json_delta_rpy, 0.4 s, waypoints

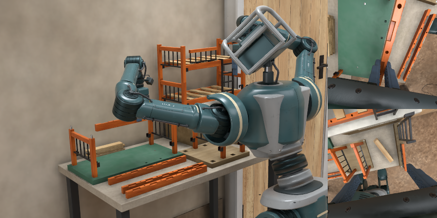R 328 -209 1121, -1 0 -100, 0 -100 0, 110. L 394 324 995, -2 0 -100, -100 0 2, 11. Base. Camera -951 1209 1406, 78 -59 -23, -61 -79 -4

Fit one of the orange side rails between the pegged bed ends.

{"right": {"position": {"x": 0.0, "y": 0.0, "z": -0.2}}, "left": {"position": {"x": 17.6, "y": 0.2, "z": -3.4}, "rotation": {"roll": 0.2, "pitch": -1.3, "yaw": 0.0}, "grip": 0.00}, "base": {"forward": 0.0, "left": -0.1, "turn_left": 0.0}}
